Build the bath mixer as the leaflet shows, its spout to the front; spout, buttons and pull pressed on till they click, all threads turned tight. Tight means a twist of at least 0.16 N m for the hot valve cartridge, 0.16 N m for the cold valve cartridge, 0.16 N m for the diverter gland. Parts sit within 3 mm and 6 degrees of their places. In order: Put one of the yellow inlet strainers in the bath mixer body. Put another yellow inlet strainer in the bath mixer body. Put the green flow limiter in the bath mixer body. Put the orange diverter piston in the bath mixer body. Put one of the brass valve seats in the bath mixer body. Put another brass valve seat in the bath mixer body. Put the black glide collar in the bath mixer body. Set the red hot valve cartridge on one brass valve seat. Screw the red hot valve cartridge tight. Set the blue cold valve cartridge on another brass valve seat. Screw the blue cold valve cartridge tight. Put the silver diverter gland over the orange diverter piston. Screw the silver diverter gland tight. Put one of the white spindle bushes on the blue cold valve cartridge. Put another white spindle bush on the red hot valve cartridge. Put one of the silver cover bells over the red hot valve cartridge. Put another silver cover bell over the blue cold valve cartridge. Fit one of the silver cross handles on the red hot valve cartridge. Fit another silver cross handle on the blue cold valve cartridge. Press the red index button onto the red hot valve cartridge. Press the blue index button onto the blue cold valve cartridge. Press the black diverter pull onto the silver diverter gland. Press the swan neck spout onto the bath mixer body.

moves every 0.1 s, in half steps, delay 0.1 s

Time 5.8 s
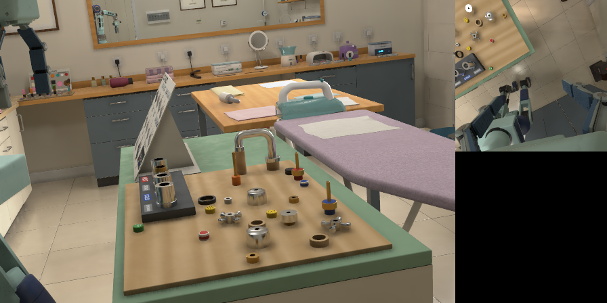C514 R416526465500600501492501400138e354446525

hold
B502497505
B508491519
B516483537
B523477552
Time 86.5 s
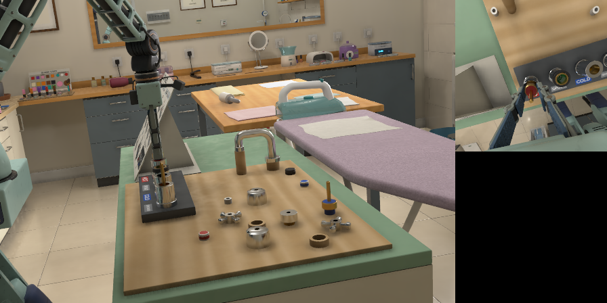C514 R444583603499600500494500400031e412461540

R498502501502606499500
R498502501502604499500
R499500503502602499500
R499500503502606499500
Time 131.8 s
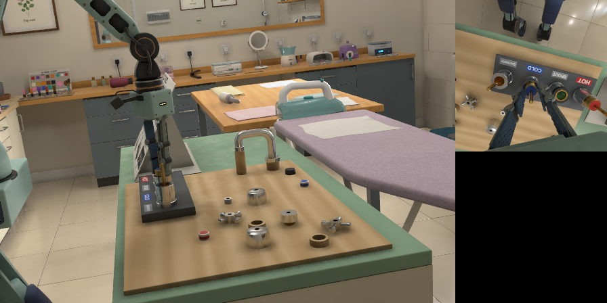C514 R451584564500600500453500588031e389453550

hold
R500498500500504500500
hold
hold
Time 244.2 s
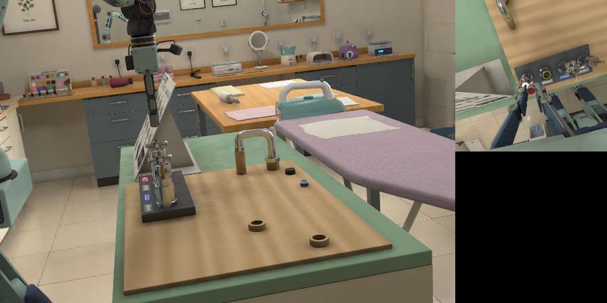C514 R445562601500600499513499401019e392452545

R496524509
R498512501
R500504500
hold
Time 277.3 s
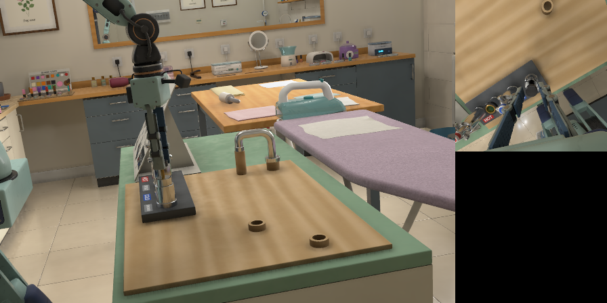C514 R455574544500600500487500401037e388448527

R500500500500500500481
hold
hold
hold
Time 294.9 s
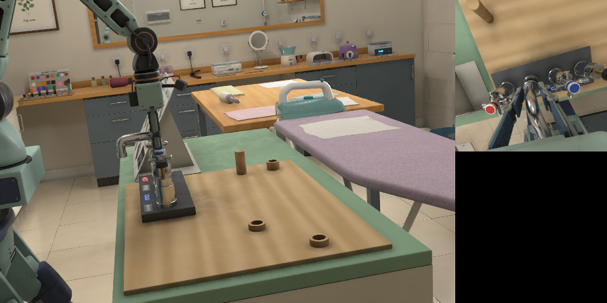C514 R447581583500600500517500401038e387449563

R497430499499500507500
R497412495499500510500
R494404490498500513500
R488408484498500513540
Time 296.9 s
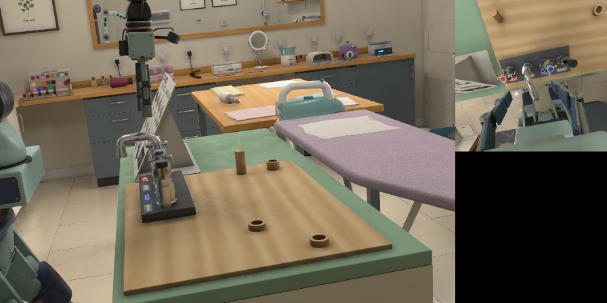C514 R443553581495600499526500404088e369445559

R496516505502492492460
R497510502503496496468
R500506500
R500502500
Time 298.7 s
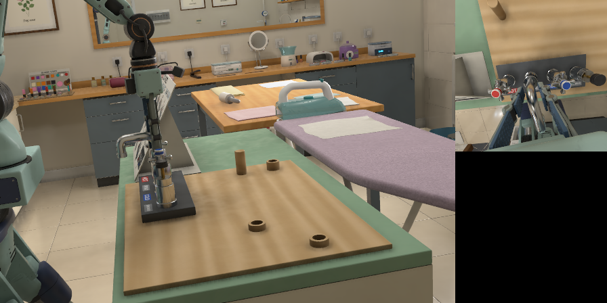C514 R447576583499600500531501405036e386449562

R503520501
R500512500
R499512498
R500508500
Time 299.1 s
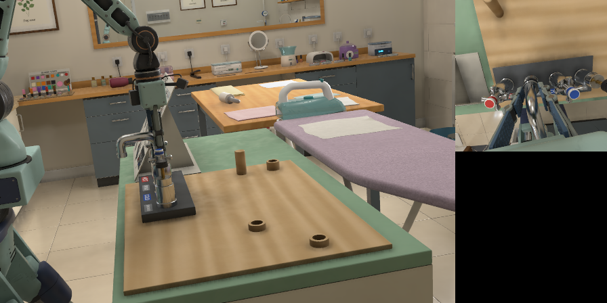C514 R448581583500600501531501405036e389450563

hold
hold
R500502500500500500490
R500502500500500500490
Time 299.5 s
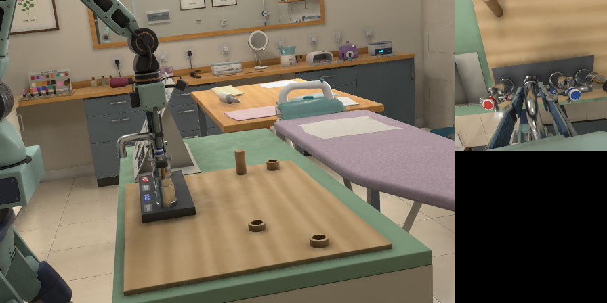C514 R448582583500600500531500405036e388450563

R500502500500500500490
R498502501500500500486
hold
R500502500
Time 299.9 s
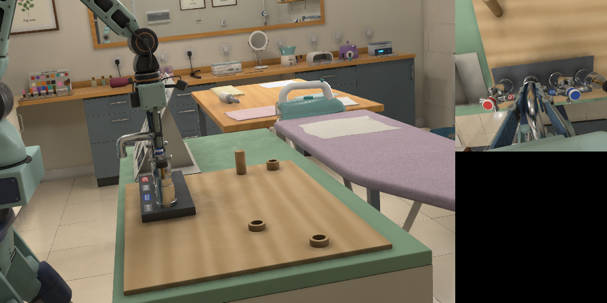C514 R448582583500600500531500405022e388450563

hold
hold
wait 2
R500502500500508500500
R500502500500516500500
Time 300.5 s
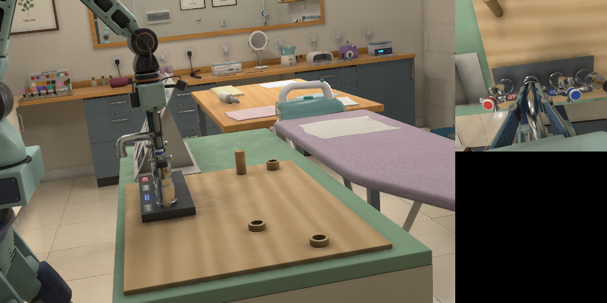C514 R448582583500600500529500404021e388450563

R500502500500520500500
R500502500500520500500
R500502500500514500500
hold
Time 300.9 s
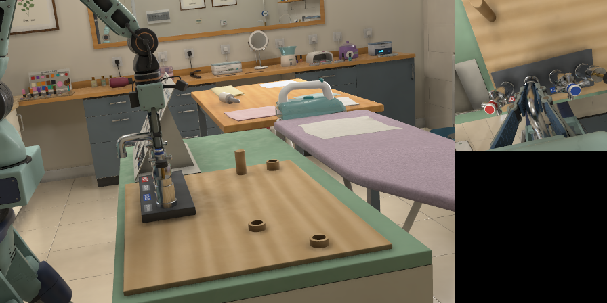C514 R448582583500600501519501402021e388450563

hold
R500498500
R500494500
R500492500
R500488500
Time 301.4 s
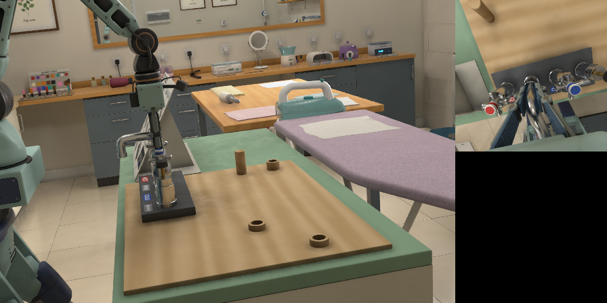C514 R448582583500600501518501402021e388450563

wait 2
R498486501
R498482501
R498480501
R500480500
hold
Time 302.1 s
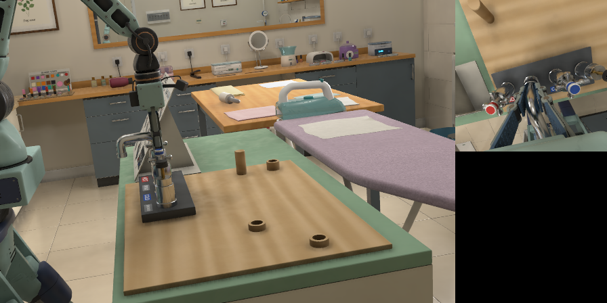C514 R448579584501600500517500401021e386449563

R499500498
hold
hold
hold
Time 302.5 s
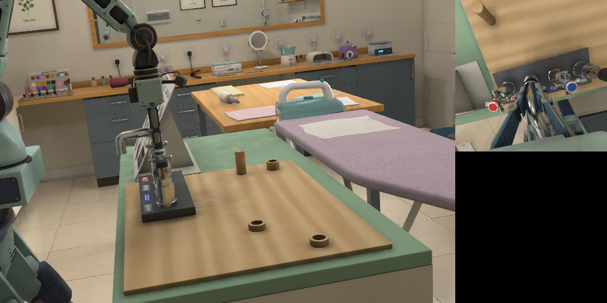C514 R448579583501600500517500401021e386449563

R500498500
R500498500501508502500
R500498500501524502500
R500498500500526500500
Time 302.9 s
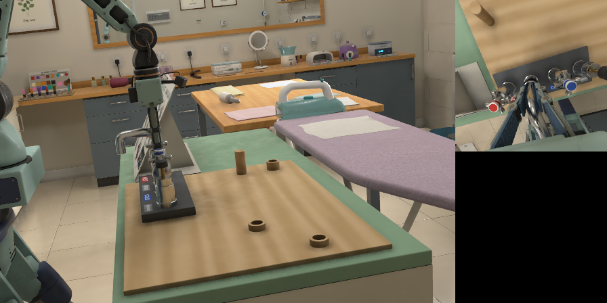C514 R448579583500600501509501400021e386449563

hold
hold
hold
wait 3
R498506501
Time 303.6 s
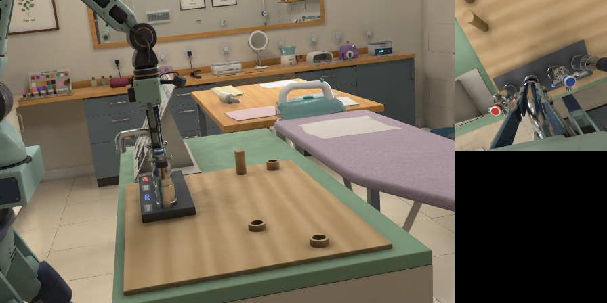C514 R448579583501600500504500400021e386449563

R498514501
R500518500
R500516500
R500518500
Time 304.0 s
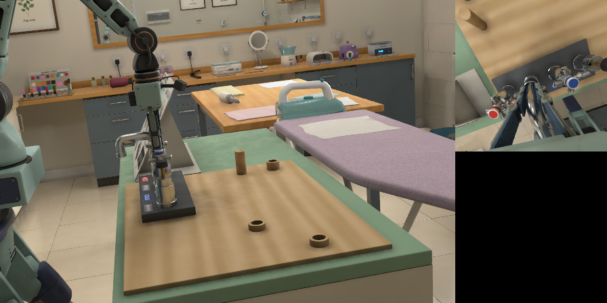C514 R448581583500600500504500400021e388450564

R500524500
R500524500
hold
hold
R498514501
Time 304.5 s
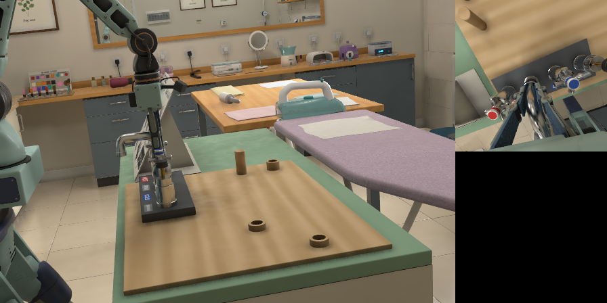C514 R448582583501600501504501400021e389450564

R498508501
R498500501
R498494501
hold
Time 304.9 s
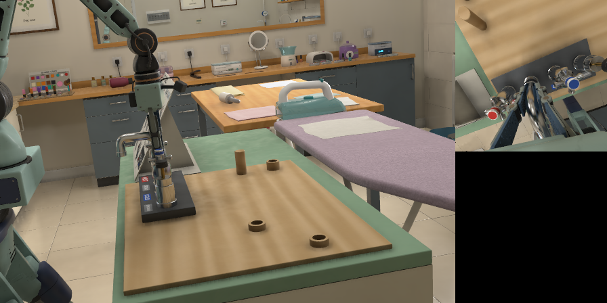C514 R448582583500600501504501400021e388450564

hold
R498494501498502501517
hold
hold
R500500500500500500500
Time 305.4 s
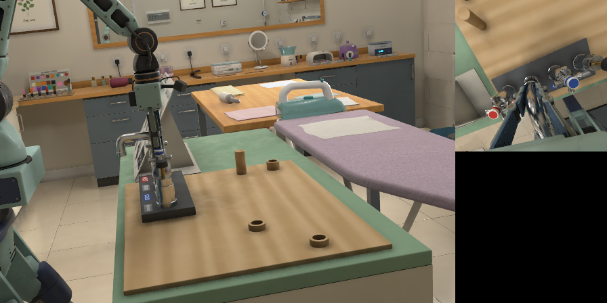C514 R447581584500600500503500400035e387449564

hold
hold
hold
R500480500499498503500
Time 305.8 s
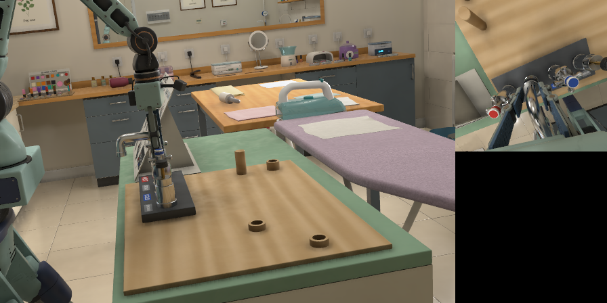C514 R447581584500600500503500400038e388449564

R499454498500496504500
R499428498499492507500
R497412495499488510500
R492406491498488513500
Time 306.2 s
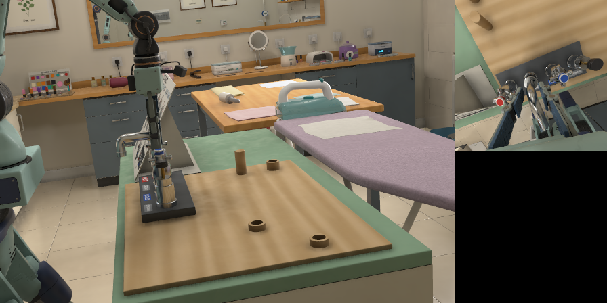C514 R447567583495600500509500400038e381447562

R487406484499488514540
R488420482500490512540
R489438485499492510540
R492460491498496505540
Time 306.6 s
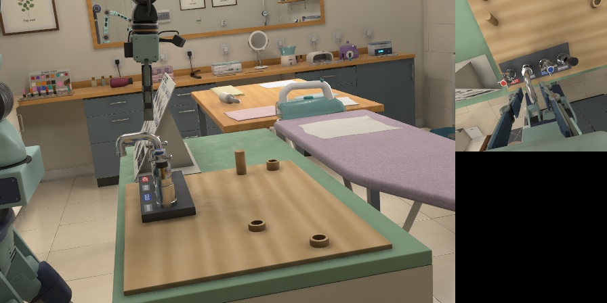C514 R445550580488599499516501401056e375446560

R497476495499498503540
R498490497499500503540
R499498498498500501540
R500500500498500501540
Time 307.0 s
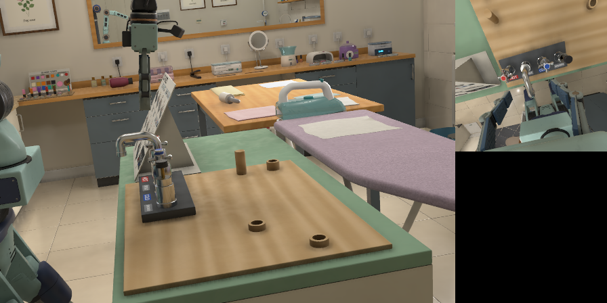C514 R444546579486599498517500401112e374446560

hold
hold
hold
hold
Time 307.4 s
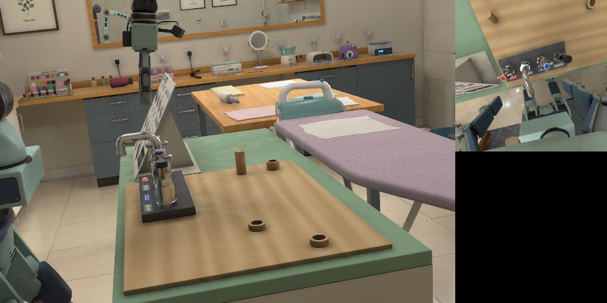C514 R444546579486599497517500401138e374446560

hold
hold
hold
hold
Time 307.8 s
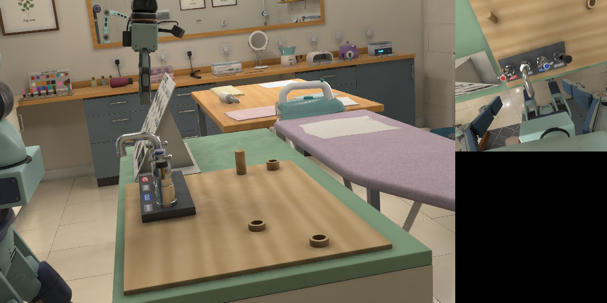C514 R444546579486599497517500401138e374446560

hold
hold
hold
hold
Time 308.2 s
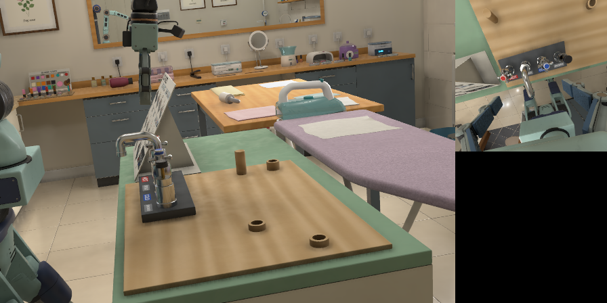C514 R444546579486599497517500401138e374446560

done
